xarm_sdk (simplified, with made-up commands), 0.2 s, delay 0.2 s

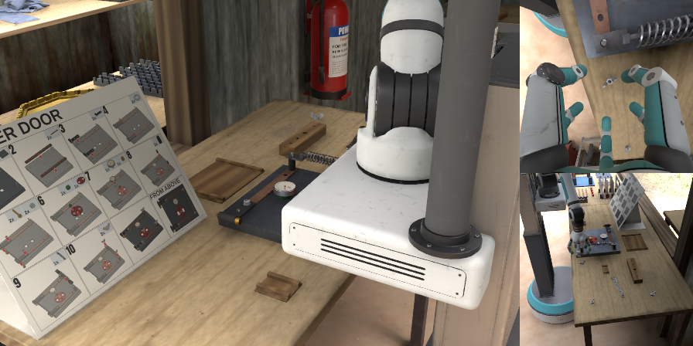R 231 -446 101, 0 0 -100, 45 -90 0, 88, tips 0 -58 147, 46 -15 147, 29 40 147, -29 40 147, -47 -15 147. Base. Camera -206 846 704, 48 -76 -44, -85 -52 -3
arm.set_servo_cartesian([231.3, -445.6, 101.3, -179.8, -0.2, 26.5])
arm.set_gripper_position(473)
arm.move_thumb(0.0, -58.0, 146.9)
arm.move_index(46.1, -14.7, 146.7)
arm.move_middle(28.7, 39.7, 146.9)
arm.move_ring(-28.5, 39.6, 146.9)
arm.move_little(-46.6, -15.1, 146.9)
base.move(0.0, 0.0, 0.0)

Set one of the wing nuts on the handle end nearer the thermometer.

arm.set_servo_cartesian([231.8, -444.8, 50.6, -180.0, 0.0, 26.4])
arm.set_gripper_position(318)
arm.move_thumb(0.0, -41.3, 146.9)
arm.move_index(34.6, -11.5, 146.7)
arm.move_middle(21.6, 28.8, 146.9)
arm.move_ring(-21.4, 28.8, 146.9)
arm.move_little(-34.0, -10.8, 146.9)
